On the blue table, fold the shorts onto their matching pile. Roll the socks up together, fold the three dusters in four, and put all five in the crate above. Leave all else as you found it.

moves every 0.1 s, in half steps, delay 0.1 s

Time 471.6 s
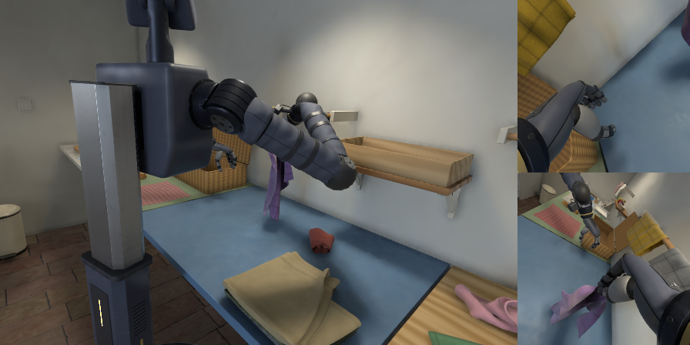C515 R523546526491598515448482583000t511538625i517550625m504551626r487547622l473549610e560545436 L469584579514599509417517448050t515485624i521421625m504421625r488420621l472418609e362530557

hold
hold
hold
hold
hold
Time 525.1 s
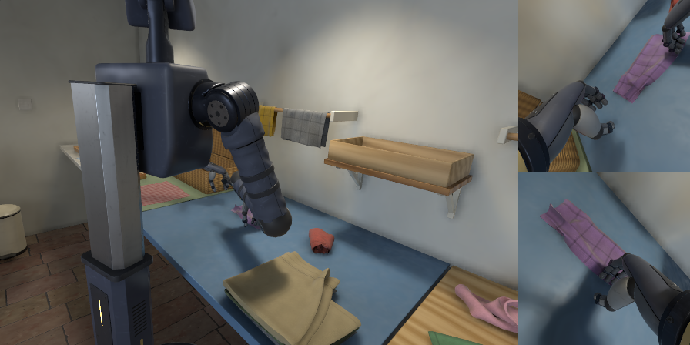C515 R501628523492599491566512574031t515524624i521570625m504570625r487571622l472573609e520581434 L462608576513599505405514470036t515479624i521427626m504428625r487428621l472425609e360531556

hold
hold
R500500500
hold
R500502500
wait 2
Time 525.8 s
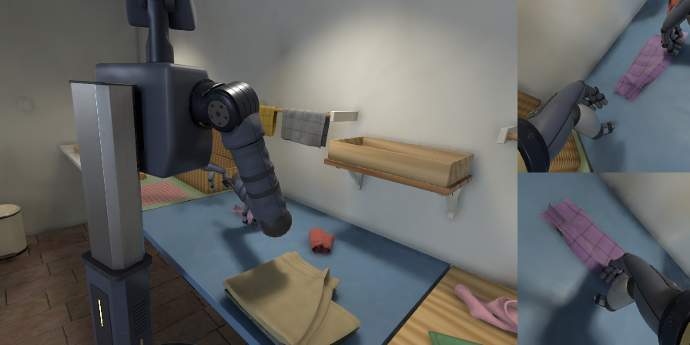C515 R501628523492599491566512574031t515524624i521570625m504570625r487571622l472573609e520581434 L462609575513599504405514470036t515479624i521427626m504428625r487428621l472425609e360532556

hold
hold
R500502500
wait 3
R503500501
R506500504
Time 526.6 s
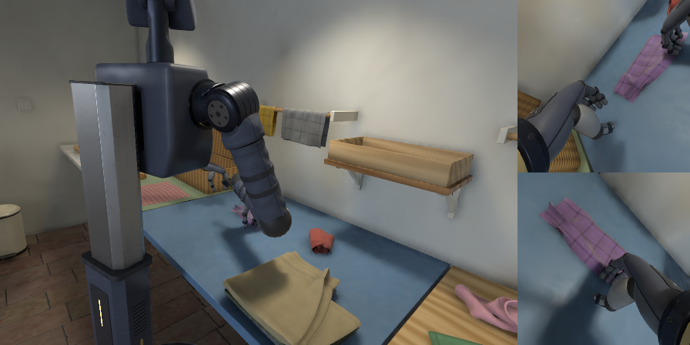C515 R501629523492599491566512574031t515524624i521570625m504570625r487571622l472573609e520581434 L462609575513599504405514470036t515479624i521427626m504428625r487428621l472425609e360532556

R507500506
R508502508
R508502508
R508500508
R508500508
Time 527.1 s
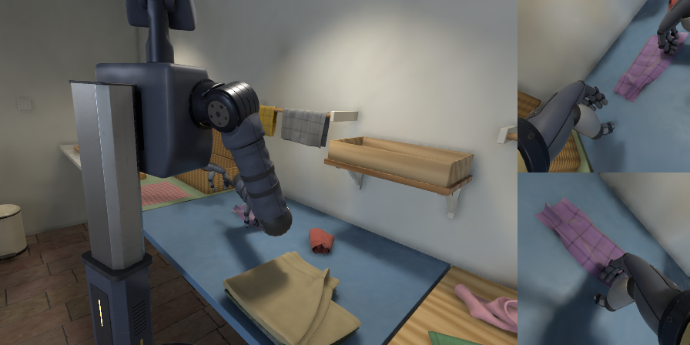C515 R503629525492599491566512574031t515524624i521570625m504570625r487571622l472573609e520581435 L462609575513599504405514470036t515479624i521427626m504428625r487428621l472425609e360532556

R507502506
R506504504
hold
hold
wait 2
R497496499
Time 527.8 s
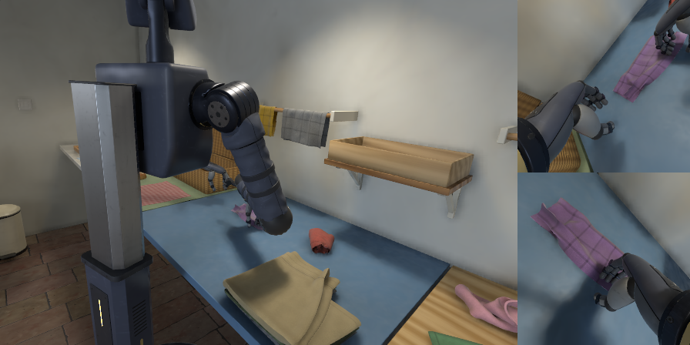C515 R504630526492599491566512574031t515524624i521570625m504570625r487571622l472573609e520581436 L462609575513599504405514470036t515479624i521427626m504428625r487428621l472425609e360532556

R496494495
R493494494
R492496492
R490500491
R492504490
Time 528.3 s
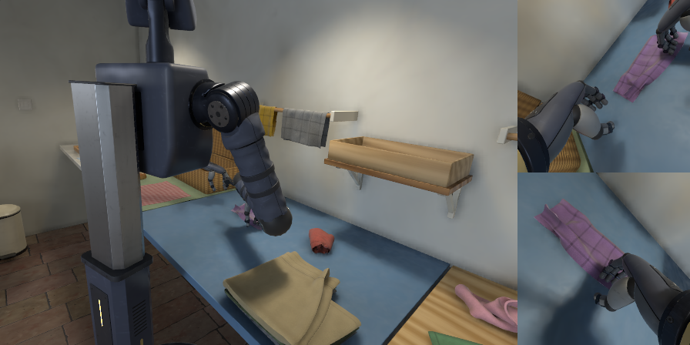C515 R503629525492599491566512574031t515524624i521570625m504570625r487571622l472573609e520581435 L462609575513599504405514470036t515479624i521427626m504428625r487428621l472425609e360532556

R494504492
R496502495
hold
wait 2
R500502500
R500504500
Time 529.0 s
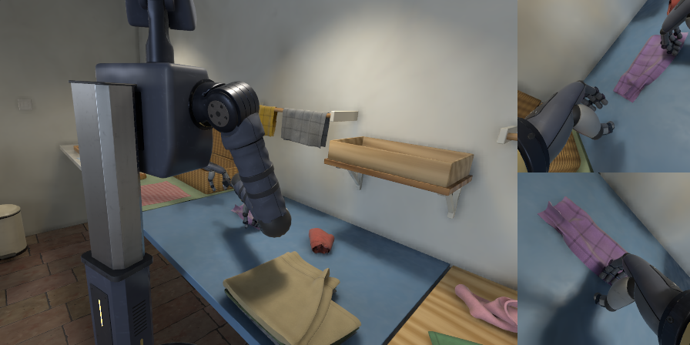C515 R502629524492599491566512574031t515524624i521570625m504570625r487571622l472573609e519581434 L462609575513599504405514470036t515479624i521427626m504428625r487428621l472425609e360532556

hold
R499502498
R499504498
hold
R499504498
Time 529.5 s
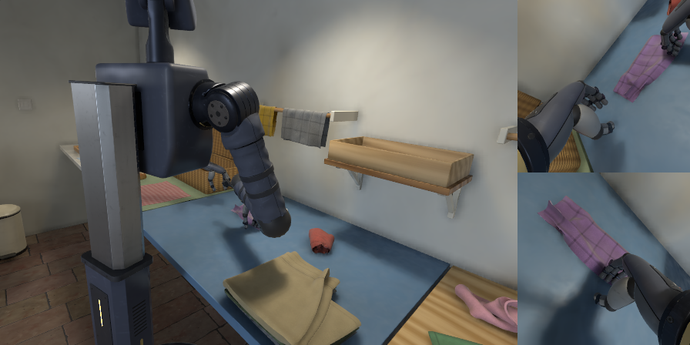C515 R502630524493599492566511574031t515524624i521569625m504570625r487571622l472573609e519581434 L462609575513599505405514470036t515479624i521427626m504428625r487428621l472425609e360532556

Ri501501501
hold
Rm500500501
R499506498i500502501
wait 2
R502506499
R506506504i501503500
R509506507m500501499
R509504507i501505500
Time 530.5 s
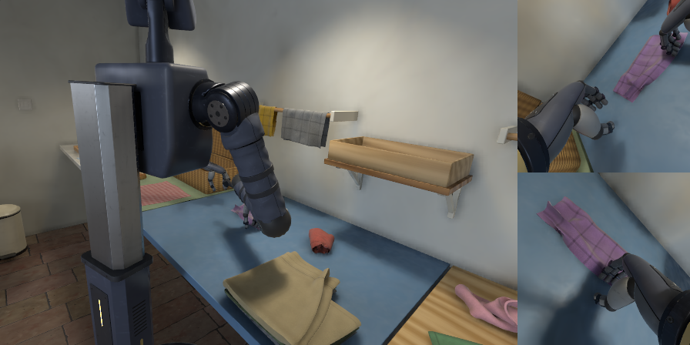C515 R502630524493599492566511574030t515524624i521568625m504569625r487571622l472573609e519581434 L462609575513599505405514470036t515479624i521427626m504428625r487428621l472425609e360532556

R510504509
R510504509i500506501
R510504509m500501501
R510506509
R507506506i500506502m500500501
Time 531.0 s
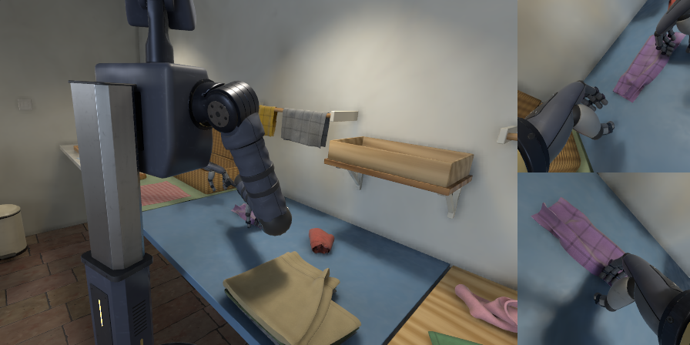C515 R505630527493599492566511574031t515524624i521569625m504570625r487571622l472573609e520581436 L462609575513599505405514470036t515479624i521427626m504428625r487428621l472425609e360532556

R503506503
hold
hold
R501500497498498501500t500496500i500511500m500505500r500504500l500504500
R501494497500494500500t500487501i500521500m501515500r500512500l500511500
R499486498501490497500t500481500i499528497m500517500r500517500l500516500
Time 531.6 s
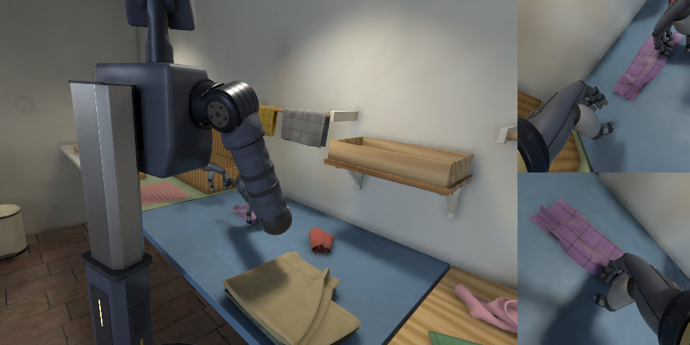C515 R505629527493599492565511575037t515522624i521575626m504573626r487573622l472575609e521580436 L462609575513599505405514470036t515479624i521427626m504428625r487428621l472425609e360532556

R497478497503488497500i500517498m500514499
R499474498503484497500i500503500m500507500r500508500l501506499
R501476502504480498500i500494501l500503499
R500480506504476500500
R503482507502472499500
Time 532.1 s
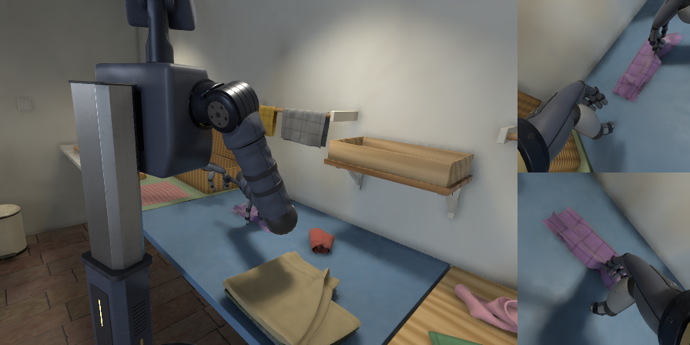C515 R505624527496600494555508583071t515505624i521593625m504589625r487589622l473588610e524579435 L462609575513599505405514470036t515479624i521427626m504428625r487428621l472425609e360532556

R502486510502470499500i500499500
R503490512503470501500
R506492515503470501500
R507494517504470500500
R506496519504470500500
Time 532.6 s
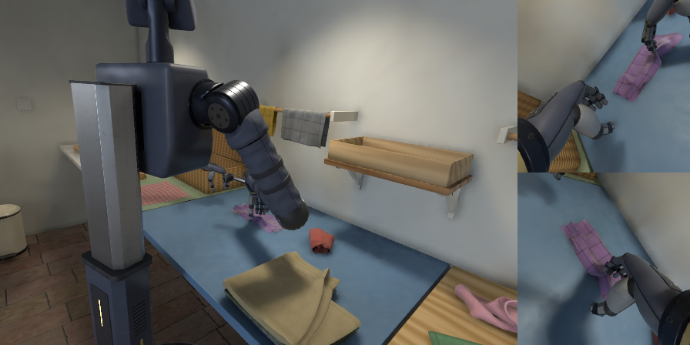C515 R506621530498600495530505595071t515504624i521590625m504589626r487590622l472590609e532575435 L462609575513599505405514470036t515479624i521427626m504428625r487428621l472425609e360532556

R509498520502470499500
R507500523502470499500e529476518
R507500523504470500500
R509502522503470501500
R507502523503468501500
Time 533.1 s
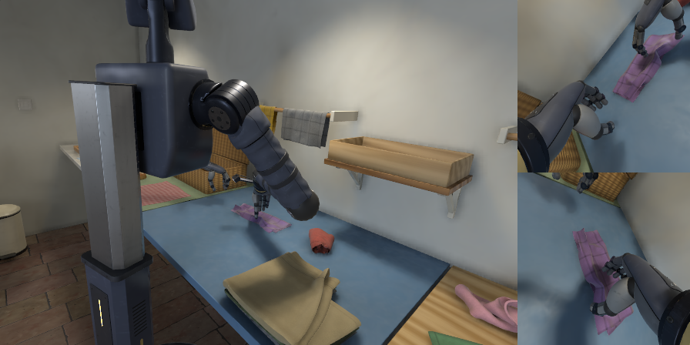C515 R508620537500600498498502600071t515504624i521590625m504589626r487590622l472590609e540568440 L462609575513599504405514470036t515479624i521427626m504428625r487428621l472425609e360532556

R506500526503470501500
R506500526503470501500
R506498526503470501500
R507498523501470502500
R507500523500470500500
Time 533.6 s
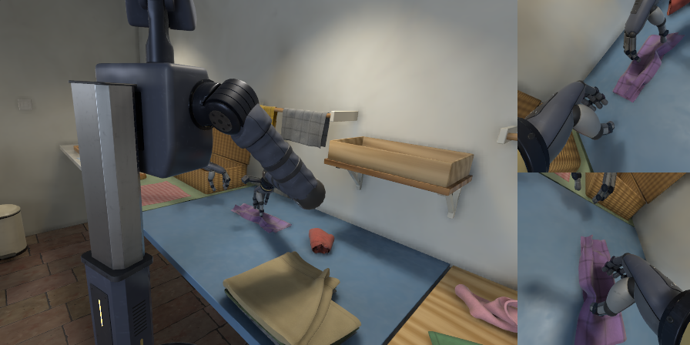C515 R510620544499600499469500595071t515504624i521590625m504589626r487590622l472590609e545562448 L462609575513599505405514470036t515479624i521427626m504428625r487428621l472425609e360532556

R505500522502470499500
R501502519503470501500
R503506518501470502500
R504508516501472502500
R502512510501476502500
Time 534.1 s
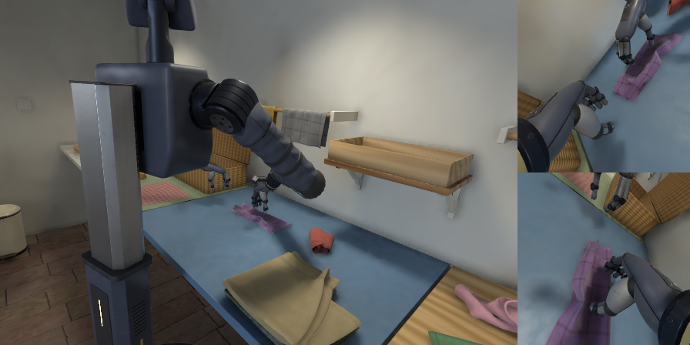C515 R511621550499600500443499582071t515504624i521590625m504589626r487590622l472590609e544558456 L462609575513599505405514470036t515479624i521427626m504428625r487428621l472425609e360532556

R500514506502478499500
R500516504502480499500
R502520504500486500500
R499522503500490500500
R499520503500492500500
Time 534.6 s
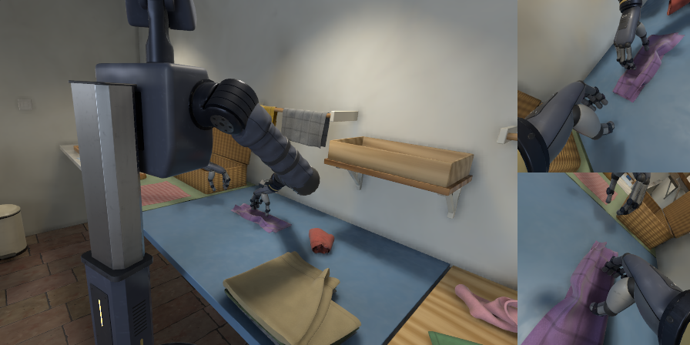C515 R511626551498600500430499571071t515504624i521590625m504589626r487590622l472590609e541559461 L462609575513599505405514470036t515479624i521427626m504428625r487428621l472425609e360532556

R498516501500494500500
R500508500
hold
hold
R500500500
R500504500
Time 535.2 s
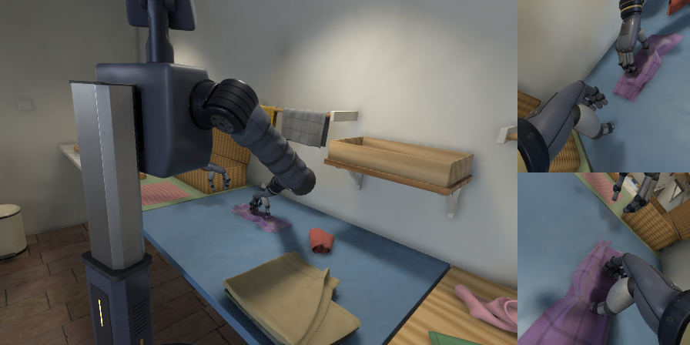C515 R511629552498600500427499568071t515504624i521590625m504589626r487590622l472590609e539559462 L462609575513599504405514470036t515479624i521427626m504428625r487428621l472425609e360532556

R500508500
R500510500
R500510500
R499510498
R501512497
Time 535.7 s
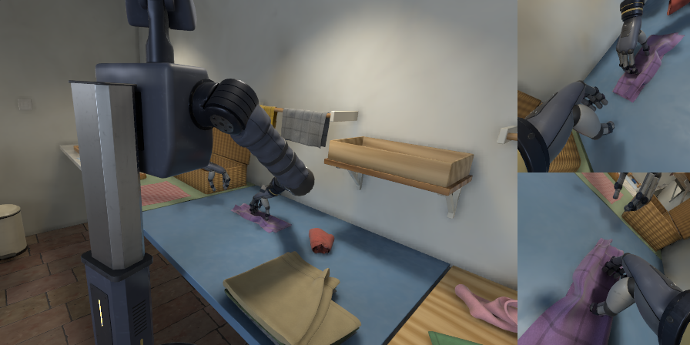C515 R511630552498600501427498569071t515503624i521590625m504589625r487590622l472590609e538560462 L462609575513599505405514470036t515479624i521427626m504428625r487428621l472425609e360531556

R501514497
R501512497t501502501
hold
hold
Rm499502500
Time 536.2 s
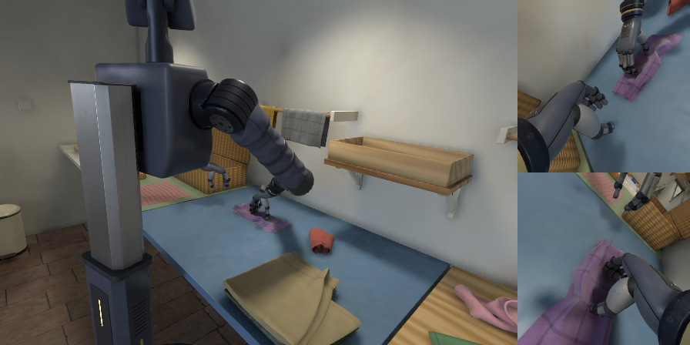C515 R511630552499600501427499569071t515503624i521590625m504588625r487590622l472590609e538560462 L462609575513599505405514470036t515479624i521427626m504428625r487428621l472425609e360532556

Rt500503500
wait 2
Rt500506500i500494500m500495500r500496500l500496500
Rl500496500
Ri500494500l500497500
Rt500507500i500494500m500495500r500496500
Rr500495500l499503498
